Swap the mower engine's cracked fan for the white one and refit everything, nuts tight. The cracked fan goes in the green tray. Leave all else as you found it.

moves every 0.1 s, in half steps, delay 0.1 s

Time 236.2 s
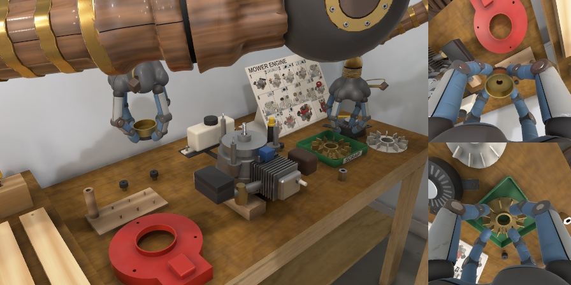C526 R610631536500600500418500443060t500460678i540500678m500540678r460500679e684507488 L453584436500600500440500420045t500533677i533500677m500468677r468501677e412515340

R615502519500558500500e555500465
R613504515498558500500e551506464
R607496517500556498500
R599500514500550498500
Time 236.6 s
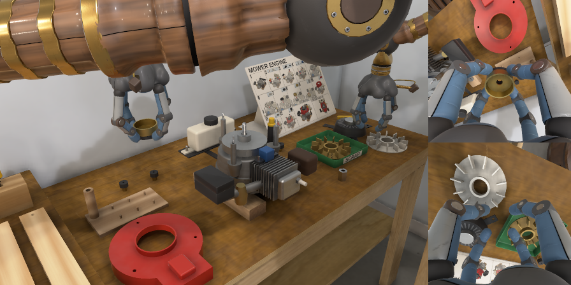C526 R635631541499600500401499485060t500460678i540500678m500540678r460500679e699506479 L453583437500600500440500420045t500533677i533500677m500468677r468501677e412516340

R578504509500538500500
R554500508500528500500e515504487 Lt500475486m501533481
R528498504500514498500e500496500
hold
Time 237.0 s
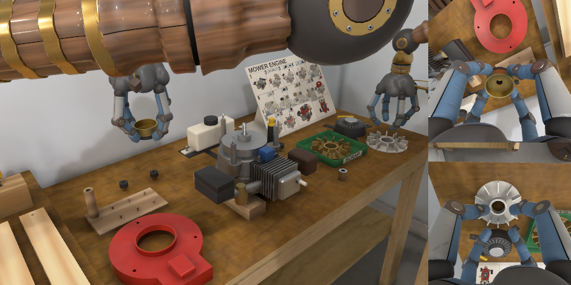C526 R651632543499600500401500513060t500460678i540500678m500540678r460500679e706507472 L453583436500600500440500420045t500533677i533500677m500468677r468501677e412516340

hold
hold
hold
hold
hold
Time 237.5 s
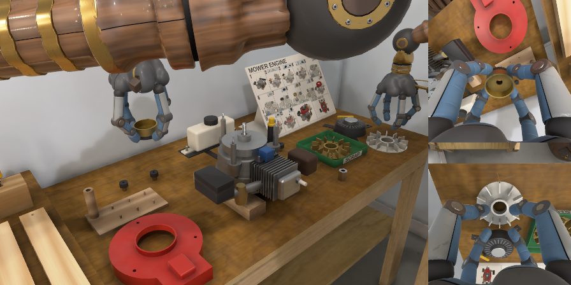C526 R651632543500600500401500513060t500460678i540500678m500540678r460500679e706507472 L453583437500600500440500420045t500532677i533500677m500468677r468501677e412515340

R498496498
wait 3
R498516498
R498536498
R498548498
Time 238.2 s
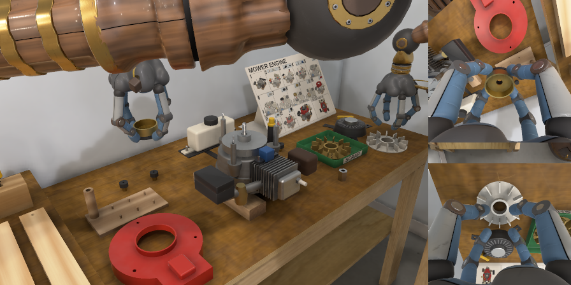C526 R651633543500600500401500513060t500460678i540500678m500540678r460500679e706508473 L453583436500600500440500420045t500532677i533500677m500468677r468501677e412515340

R498548498
R500544498e486530509
R501538496e486524509
R501530496
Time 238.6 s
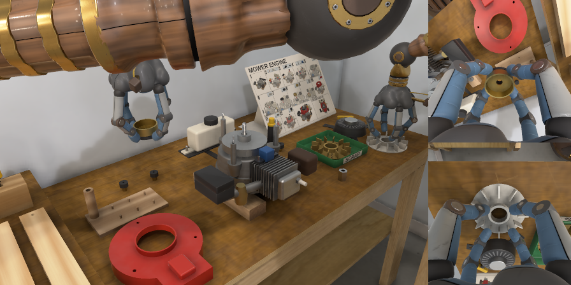C526 R651644543500600499401500512060t500460678i540500678m500540678r460500679e704515474 L453583437500600500440500420045t500532677i533500677m500468677r468501677e412515340

R498526498t500502500i498500500m500498500r502500500
R500518498t500508500i493500500m500493500r508500500
R500506498t500511500i489500500m500489500r512500500
Rt500510500i490500500m500489500
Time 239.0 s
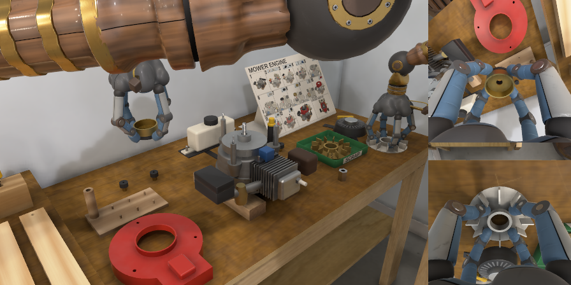C526 R651650543500600500401500513055t500463679i538500678m500538678r462500679e703520474 L453583437500600500440500420045t500532677i533500677m500468677r468501677e412515340

Rt500508496i487500494m499488494r512500494
Rt500517490i474500485m500474485r525499485
Rt500525484i464500477m500464477r535499477
R500488498t500524486i465500479m500466479r534500479
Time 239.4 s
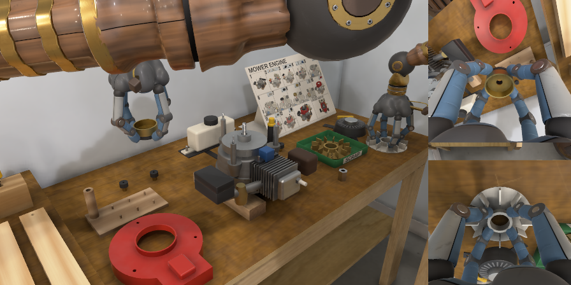C526 R651650543500600500401500512044t500468678i532500678m500532678r468500678e703520474 L453583436500600500440500420045t500532677i533500677m500468677r468501677e412515340

R500476498
R500464498t500523487r533500480
R500456498e504472501
R498456498e504472501
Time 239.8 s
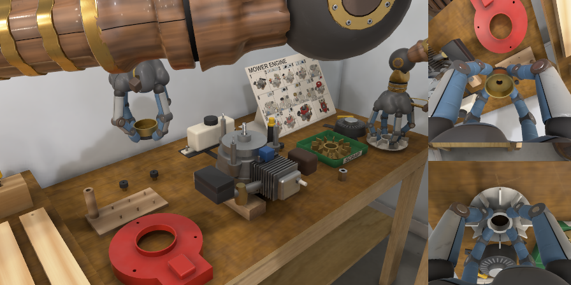C526 R651646543500600500401500512043t500469678i532500678m500532677r469500677e704517474 L453583437500600500440500420045t500532677i533500677m500468677r468501677e412515340

R498464498e502480500
R500478498e497490503
hold
R500498498
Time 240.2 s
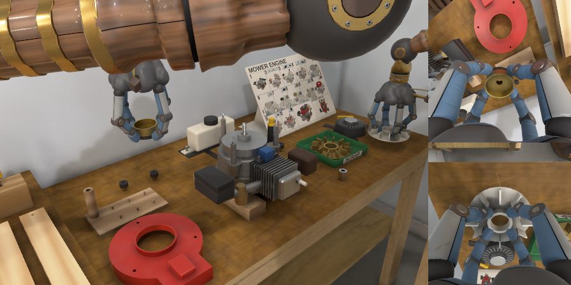C526 R651639543500600500401500512043t500469678i532500678m500532677r469500677e705512473 L453583437500600500440500420045t500532677i533500677m500468677r468501677e412515340

Li466500480m499533481r531503483
R497494495
R480486487i466499479m501466480
R460476479
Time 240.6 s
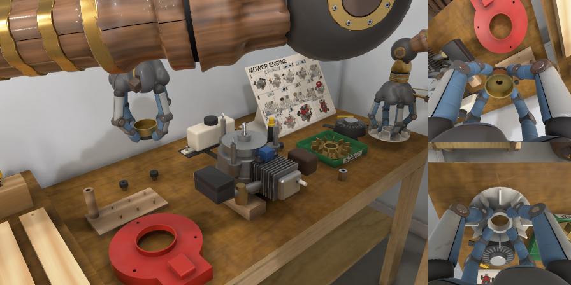C526 R651639543500600500401500512043t500469678i532500678m500532677r469500677e705512473 L453583437500600500440500420045t500532677i532500677m500468677r468501677e412515340

R435462469e484476515
R418452462e477468522
R409448456e474466523
R407446455e468470526
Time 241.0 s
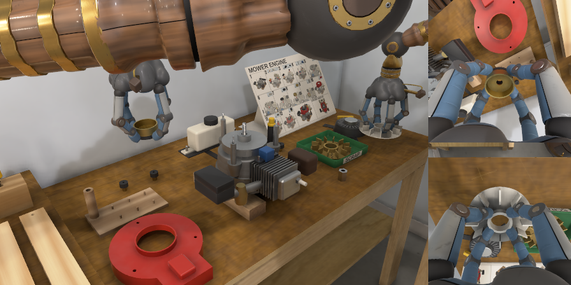C526 R638632537500600500401500513043t500469678i532500678m500532677r469500677e703506476 L453583437500600500440500420045t500532677i532500677m499468677r468501677e412515340

R409446456e466470525
R407448455e461474528 Le501498506
R407448455e454476531
R409446456e450476532
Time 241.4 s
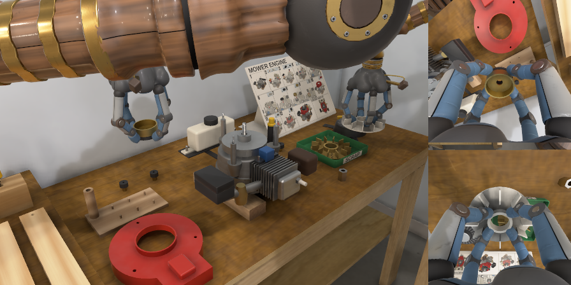C526 R617620527501600500401500513043t500469678i532500678m501532677r469500677e696499481 L453583437500600500440500420045t500532677i532500677m499468677r468501677e412515340

R407448455e450482530
R407446455e444478531 Li466501480m501533481r532501482
R408450453e442480530
R409448456e438482529
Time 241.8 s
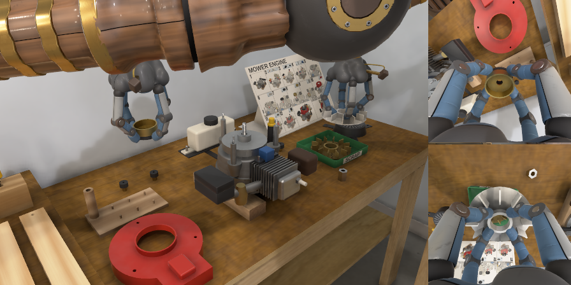C526 R596609518500600500401500513043t500469678i532500678m500532677r469500677e685492487 L453583436500600500440500420045t500532677i532500677m500468677r468501677e412515340

R409448456e434482529
R409448456e430482528
R409446458e429482525
R409448456e421482524
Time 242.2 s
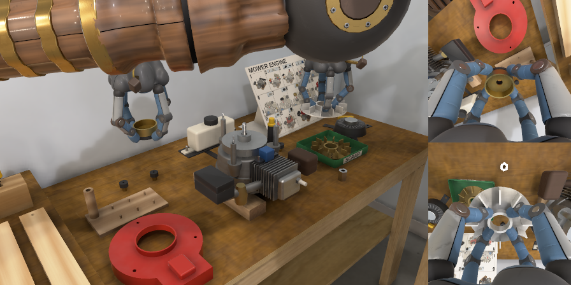C526 R576597509500600500401500513043t500469678i532500678m500532677r469500677e671487494 L453583436500600500440500420045t500532677i532500677m500468677r468501677e412515340

R408450453e420484521
R407452455i466498479m502467480r533499481e416486518
R405460455e408490517
R404468452e405494514
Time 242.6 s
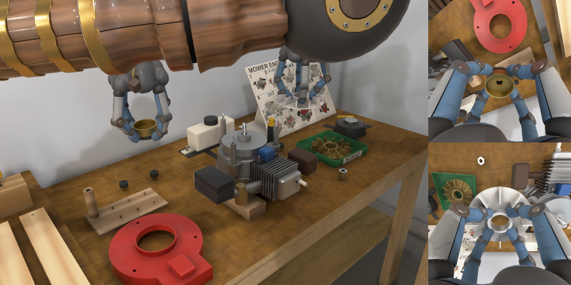C526 R555587499501600500401501513043t500469678i532500678m501532677r469500677e654482498 L453583436500600500440500420045t500532677i532500677m500468677r468501677e412515340

R402480450e403502512
R400488451e398510508
R400494452e395514504
R406500453e398516498
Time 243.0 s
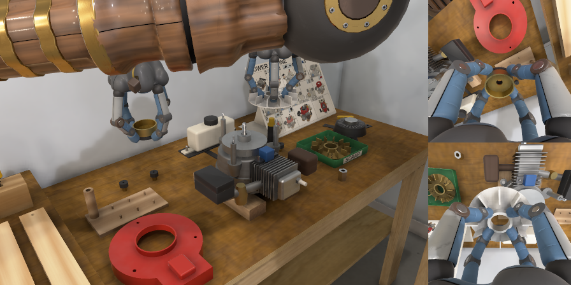C526 R532582489501600500401501513043t500469678i532499678m501532677r469500677e631482501 L453583436500600500440500420045t500532677i532500677m500468677r468501677e412515340

R425516461e417522496
R448532474e439530497
R476542487e465536501
R497542495e485534503
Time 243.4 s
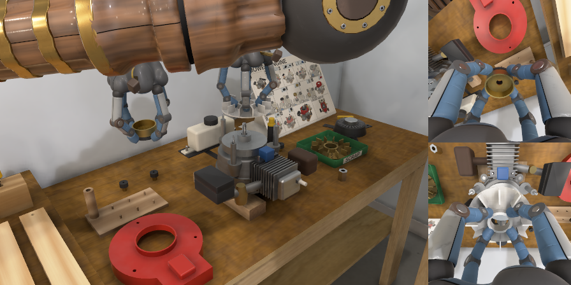C526 R514586481501600500401501513043t500469678i532499678m501532677r469500677e613486500 L452583436500600500440500420045t500532677i532500677m500468677r468501677e412515340

R504526501e496518501
Re498506500
hold
hold
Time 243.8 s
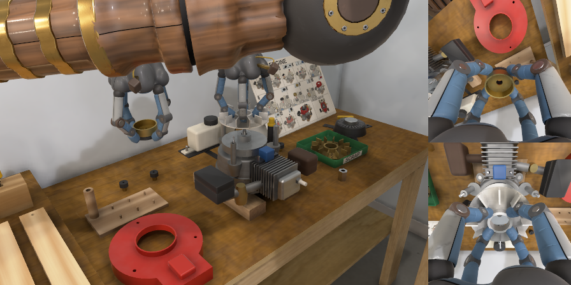C526 R513592481501600500401501513043t500469678i532499678m501532677r469500677e611489500 L453583436500600500440500420045t500532677i532500677m500468677r468501677e412515340

hold
hold
R506500499
R506500499
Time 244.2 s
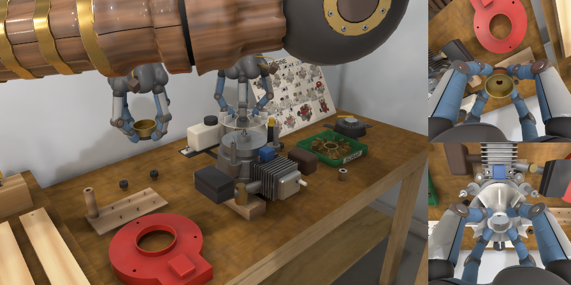C526 R513592480500600500401500512043t500469678i532499678m501532677r469500677e611489500 L452583436500600500440500420045t500532677i532500677m500468677r468501677e412515340

hold
R504498501
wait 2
R502512498
R502528498
